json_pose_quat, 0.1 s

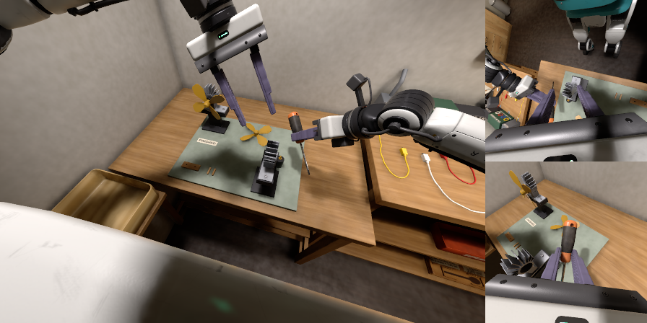R 557 -54 175, 42 51 -75, 56 -80 -22, 27. L 448 70 318, -15 -46 -88, -36 85 -38, 57. Base. Head 15 53. Camera 141 19 555, 58 16 -80, 26 -97 0
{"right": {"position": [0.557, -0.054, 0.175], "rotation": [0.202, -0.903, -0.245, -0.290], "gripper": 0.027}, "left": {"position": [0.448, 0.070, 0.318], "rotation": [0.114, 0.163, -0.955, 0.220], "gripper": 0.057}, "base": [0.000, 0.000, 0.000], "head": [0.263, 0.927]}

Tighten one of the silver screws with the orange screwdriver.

{"right": {"position": [0.543, -0.047, 0.201], "rotation": [0.244, -0.865, -0.300, -0.318], "gripper": 0.017}, "left": {"position": [0.434, 0.067, 0.349], "rotation": [0.074, 0.101, -0.967, 0.221]}}
